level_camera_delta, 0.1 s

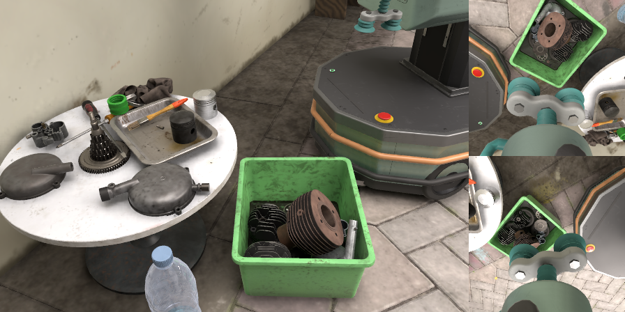R 43 204 1001, 1 100 -6, 60 4 80, 40. L 219 248 643, -10 99 6, -97 -8 -24, 40. Camera 853, -4 61 79, 100 6 0

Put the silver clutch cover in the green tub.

hold
